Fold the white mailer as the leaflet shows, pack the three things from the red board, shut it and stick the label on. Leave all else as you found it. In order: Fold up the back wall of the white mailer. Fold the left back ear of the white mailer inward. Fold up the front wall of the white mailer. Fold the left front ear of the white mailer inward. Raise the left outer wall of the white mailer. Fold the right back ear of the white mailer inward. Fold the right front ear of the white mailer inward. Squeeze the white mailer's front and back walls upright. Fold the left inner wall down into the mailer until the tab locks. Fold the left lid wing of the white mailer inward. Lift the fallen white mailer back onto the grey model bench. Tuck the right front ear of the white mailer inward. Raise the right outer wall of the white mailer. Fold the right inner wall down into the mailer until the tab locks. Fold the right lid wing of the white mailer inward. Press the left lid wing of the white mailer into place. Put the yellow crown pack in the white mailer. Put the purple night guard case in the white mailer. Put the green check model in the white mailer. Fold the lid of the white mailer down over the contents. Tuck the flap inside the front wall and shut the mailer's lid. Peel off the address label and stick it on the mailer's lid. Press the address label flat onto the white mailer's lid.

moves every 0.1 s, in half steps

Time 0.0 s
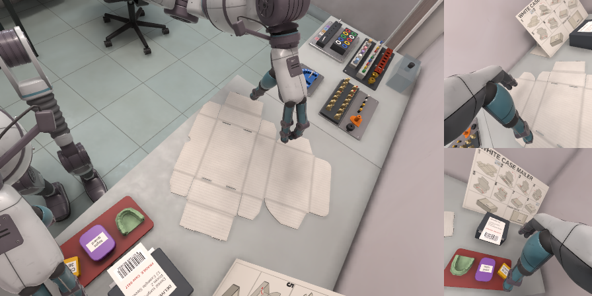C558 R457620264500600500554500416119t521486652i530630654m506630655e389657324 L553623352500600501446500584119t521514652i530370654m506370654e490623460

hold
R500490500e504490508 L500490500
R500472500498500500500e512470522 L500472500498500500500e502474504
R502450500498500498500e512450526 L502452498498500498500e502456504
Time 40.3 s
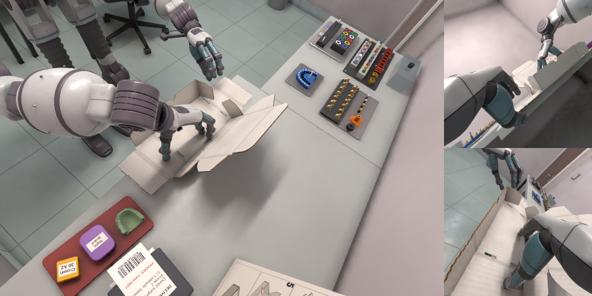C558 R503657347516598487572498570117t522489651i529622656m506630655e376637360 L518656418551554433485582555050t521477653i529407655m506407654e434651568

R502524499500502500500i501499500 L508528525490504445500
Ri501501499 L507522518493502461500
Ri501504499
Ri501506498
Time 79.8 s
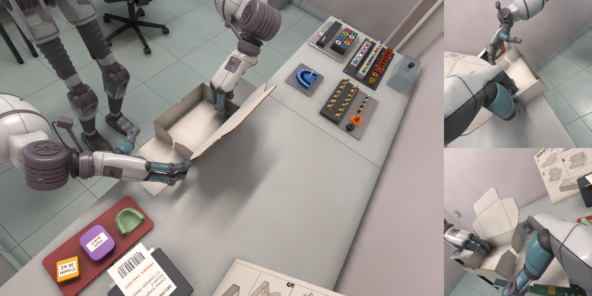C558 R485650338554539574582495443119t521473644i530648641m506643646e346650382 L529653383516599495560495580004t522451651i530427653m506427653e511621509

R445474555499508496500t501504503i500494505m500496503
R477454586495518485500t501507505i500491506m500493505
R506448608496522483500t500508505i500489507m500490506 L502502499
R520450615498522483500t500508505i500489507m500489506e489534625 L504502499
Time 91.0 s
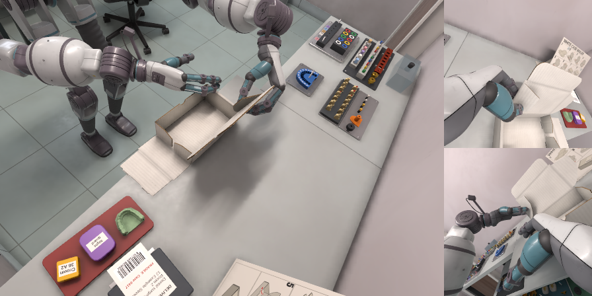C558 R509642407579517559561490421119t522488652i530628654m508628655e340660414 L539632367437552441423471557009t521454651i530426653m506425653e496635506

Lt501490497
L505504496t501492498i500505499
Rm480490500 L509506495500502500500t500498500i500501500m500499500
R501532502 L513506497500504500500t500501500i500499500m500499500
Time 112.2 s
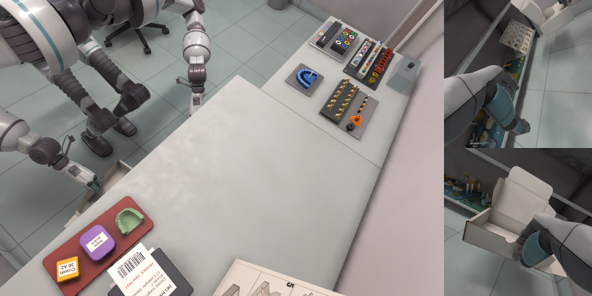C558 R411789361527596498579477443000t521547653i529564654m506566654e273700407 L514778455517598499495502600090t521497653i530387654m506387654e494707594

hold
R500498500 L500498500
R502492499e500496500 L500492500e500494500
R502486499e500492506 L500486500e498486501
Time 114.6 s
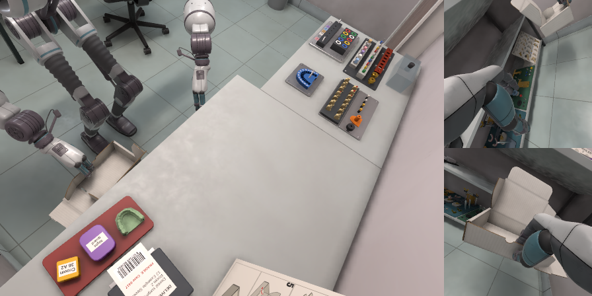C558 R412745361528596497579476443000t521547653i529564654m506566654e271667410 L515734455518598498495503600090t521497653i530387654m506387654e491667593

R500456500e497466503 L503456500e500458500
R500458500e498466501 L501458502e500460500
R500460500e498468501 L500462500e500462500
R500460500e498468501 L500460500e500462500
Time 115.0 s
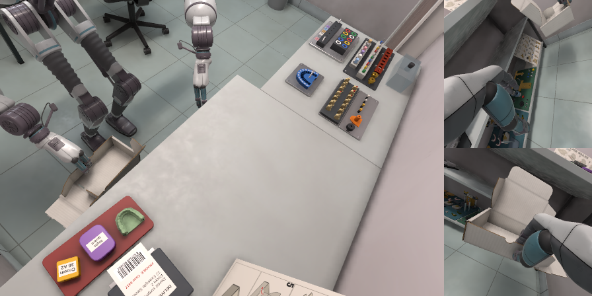C558 R412736361528596497579476443000t521547653i529564654m506566654e270660410 L515725455518598498495503600090t521497653i530387654m506387654e491658594

R502458499e498468501 L500460500e500462500
R502460499e498468501 L500460500e500462500
R500460500e498466501 L500460500e500462500
R500460500t505521493i500484494m500493497e498466501 L500460500e500462500
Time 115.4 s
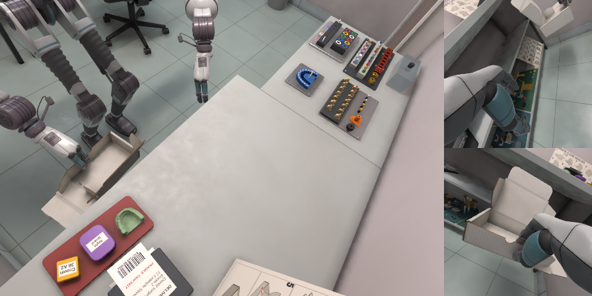C558 R412727361528596497579476443000t521547653i530564654m506566654e270653410 L515717455518598498495503600090t521497653i530387654m506387654e491650594

R500460500e500466503 L500460500e502462499
R500458500e498466501 L502458499e502460499
R500458500t503522492i497486494m501494497e498466501 L502458499e502460499
R500456500e498466501 L500456500e500458500
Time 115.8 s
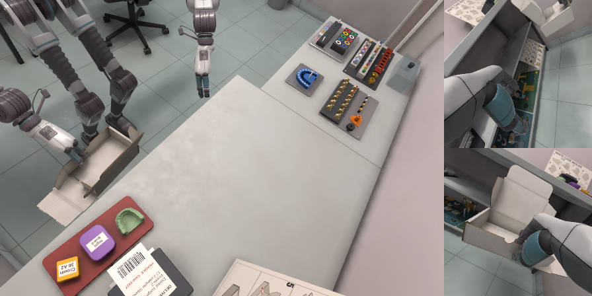C558 R412720361528596497579476443000t523546653i532563655m506566654e270646411 L515709455518598498495503600090t521497653i530387654m506387654e492642593

R500460500e500466503 L500460500e500458500
R502456499e500464503 L500456500e500456500
R502456499e500464503 L500456500e500456500
R502452499e498462501 L500454500e500454500
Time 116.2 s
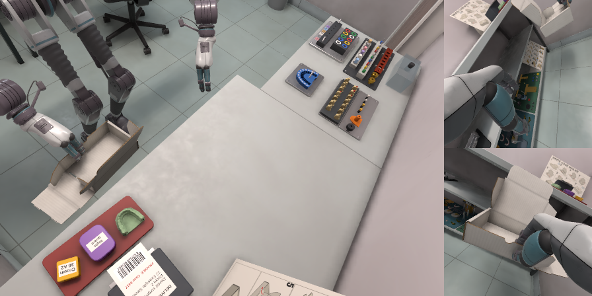C558 R412709361528596497579475443000t522547653i531564655m506566654e270638411 L515698455518598498495503600090t521497653i530387654m506387654e492632593

R500454500e497462503 L500454500e500454500
R500456500e498462504 L502454499e497456500
R500454500e498462504 L500454500e497454500
R500454500e498462504 L500456500e497452500
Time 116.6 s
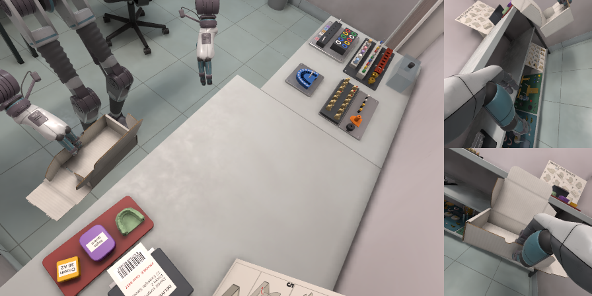C558 R412699361528596497579475443000t522547653i531564655m506566654e270631412 L515688455518598498495503600090t521497653i530387654m506387654e491623593

R500454500e498462504 L500456500e497452500
R498458501e498464504 L500458500e496452498
R498462501e500466506 L498462501e494454500
R498472501e501470507 L498472501e492460499
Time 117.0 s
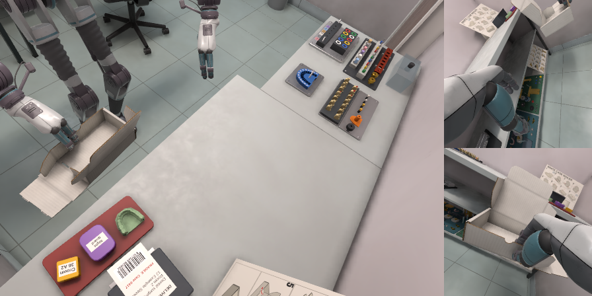C558 R412691361528596497579475443000t522547653i531564655m506566654e269623413 L515680455518598498496503600090t521497653i530387654m506387654e490612593

R498478501t504521492i498485493e500478506 L496480501e493470498
R497484503e498486504 L498486501e497480500
R496492501501500502500e498494504 L497494503501500502500e498490501
R498496501e500498503 L498496501e500496500
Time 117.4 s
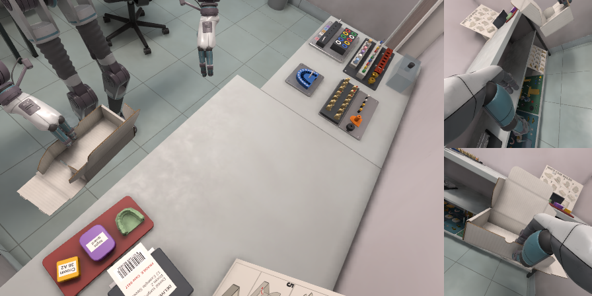C558 R411689361527596498579476443000t522547653i531564655m506566654e269620414 L514678455518598498495502600090t521497653i530387654m506387654e489608593

R500498500
L500500500
hold
hold
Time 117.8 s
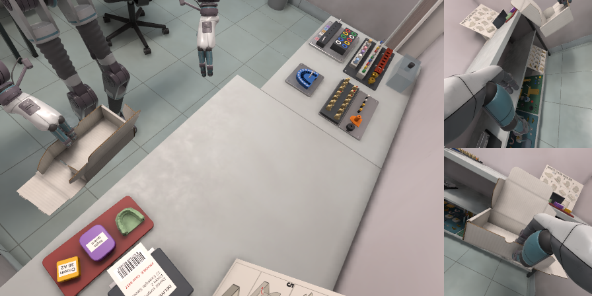C558 R411689362527596498579477443000t522547653i531564655m506566654e269619414 L514679455518598499495502600090t521497653i530387654m506387654e489608593

R512456490497500497500
R521416482493500492500
R527398477491498492500
R529402478492498494500 L500496497t500498500i500503500m500502500
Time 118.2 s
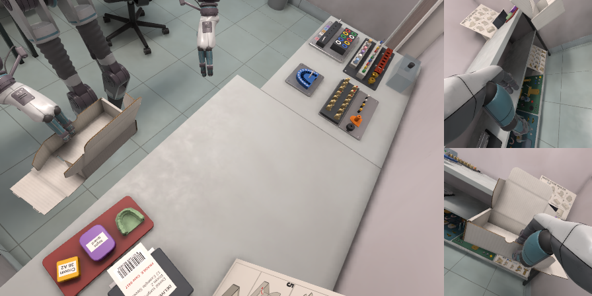C558 R415673358531595494578471445000t522547653i531564655m506566654e269618411 L514678455518598499495502600090t521497653i530387654m506387654e489608593

R533400477495498494500 L497480484t500495500i500506500m500505500
R536402477496500495500 L495464470t500492500i500507500m500509500
R542406475496500495500 L496454461t500495500i500506500m500505500
R547410475 L497454460499502498500t500496500i500506500m500505500
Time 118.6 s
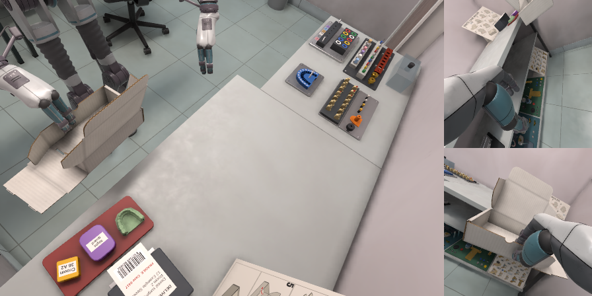C558 R422655353533594492578467446000t522547653i531564655m506566654e272619401 L513672450518598499495502600076t522491653i530394654m506395654e491610589

R550408475e542504414 L497456463t500496500m500503500
R553410478 L496456464t500499500i500501500m500501500
R559422483 L496456461500502500500t500494500i500504500m500502500
R567438489e577522421 L496456461t500499500i500500501m500501500
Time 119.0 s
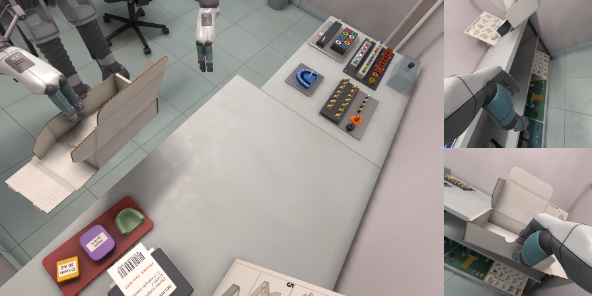C558 R433637349534594491577467446000t522547653i531564655m506566654e283621383 L512663442518598498497503600070t522487653i530398654m506397654e494614582

R581462502499502498500e589528429 L497456463t500498500i500502500
R591484511500504497500e604544450 L496458464t500501500i500499500
R600496515500506497500 L496456464499502498500i500499500
R601500519 L494458466
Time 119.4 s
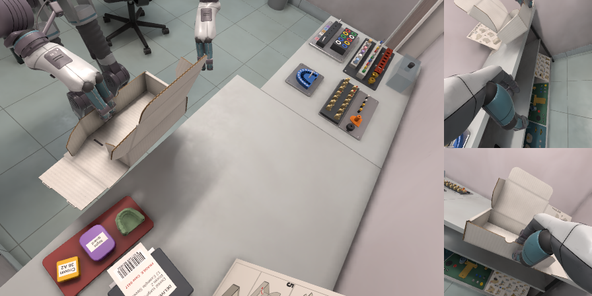C558 R455632351534594490576467443000t522547653i531564655m506566654e305630371 L511653433519598498498503600068t522486653i530398655m506398654e498617574

R600502525500504500500 L496456464
R594508527500506500500 L496456461500502500500
R588516535 L496456461
R582522540500504497500 L496456464
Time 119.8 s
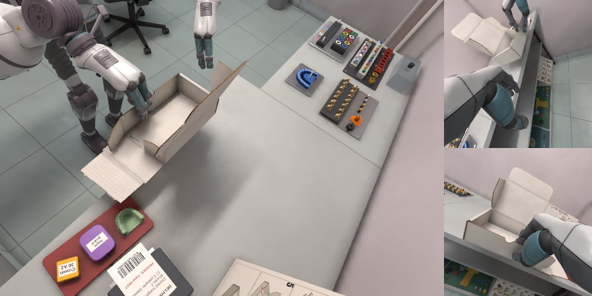C558 R472634356533594489574467441000t522547653i531564655m506566654e331643373 L511645426519598498499503600069t522486653i530398655m506398654e502619563

R578524541499506498500 L496456464499500498500
R574526540499506498500 L496456464
R557532533e554524532 L496456461499502498500
R538544523e522514526 L494458463
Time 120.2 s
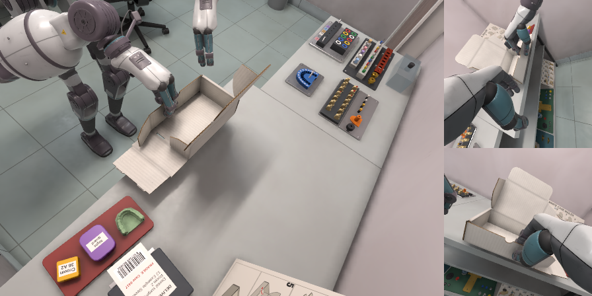C558 R488640364533594488572467439000t522547653i531564655m506566654e348650381 L510636419520598497499503600069t522486653i530398655m506398654e506620553

R516546513e500510521 L494456463500502500500
R505540506e490506519 L494454463
R501534504e488504513 L494456463
R501522502e491500508 L496458464499502498500
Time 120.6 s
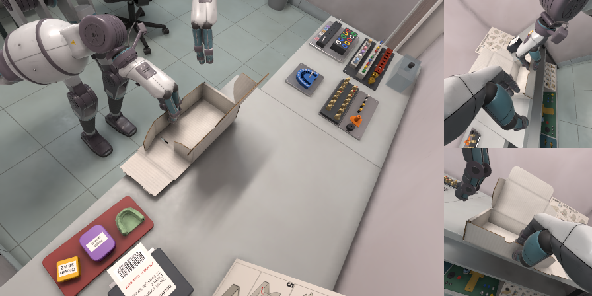C558 R490649366533594488572467439000t522547653i531564655m506566654e347652385 L509626410520598497500503600069t522486653i530398655m506398654e511619541

R499514498500502500500e494500505 L496474477
hold
R498500501 L500498500
hold
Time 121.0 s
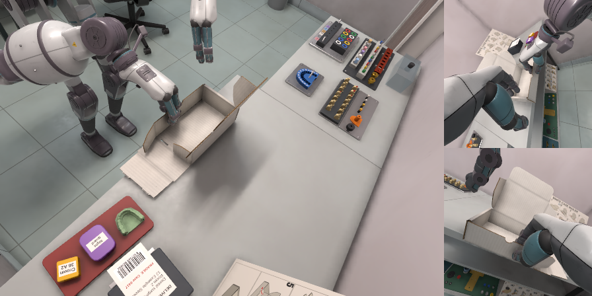C558 R490651366533594488571467438000t523547653i531564655m506566654e346652386 L508623408521598496501503600069t522486653i530398655m506398654e512619537

hold
hold
hold
R500498497
hold
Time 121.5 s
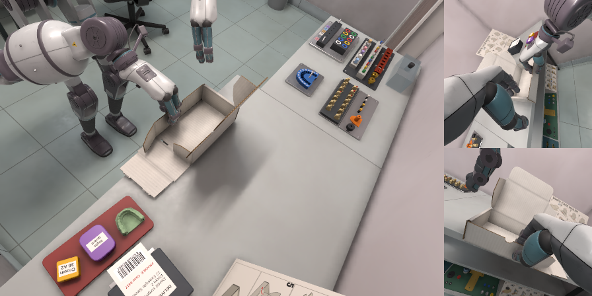C558 R490651366533594488571467438000t523547653i531564655m506566654e346652386 L508623408521598496501503600069t522486653i530398655m506398654e512619537

hold
hold
R497500503t504522491i498483492m500493496 L502514453503504500500
R495500504t504524491i498482492m500492496 L501528407506510500500
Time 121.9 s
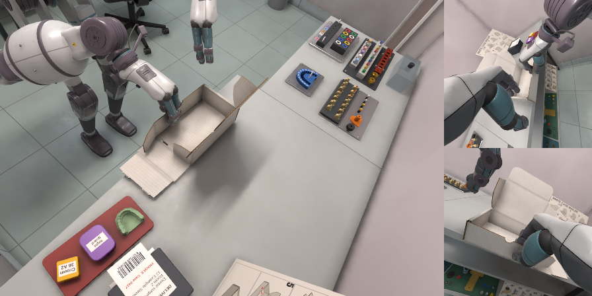C558 R490650366533594487571467438000t522547653i531564655m506566654e346652386 L509624405521598497502503600069t522487653i530398655m506398654e512619533

R494502502 L500536384506512500500
R494500500 L501536388506510500500
L502540401503508500500
L504542415500506500500
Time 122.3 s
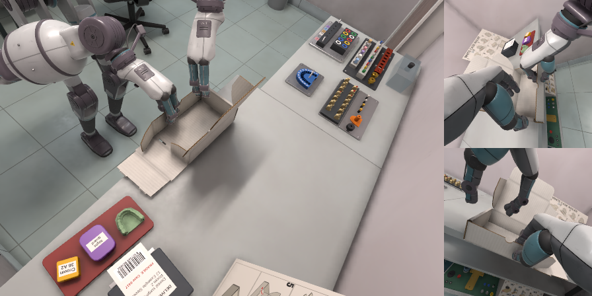C558 R489651366533594487571467438000t522547653i531564655m505566654e345652386 L509632381520598500509498600069t522486653i530398655m506398654e512621511

L505550432497502500500
L509560450496496498500
L516572478493488498500
L524574503490484498500
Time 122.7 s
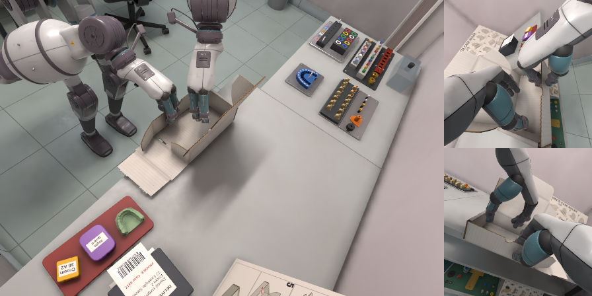C558 R489651366533594488571467438000t522547653i531564655m505566654e345652386 L511645371520598499507500600069t522486653i530398655m506398654e507625505

L518558511493488498500
L507536508
R500500500 L501526502
Rt503518493i498486494m501494497 L500526500
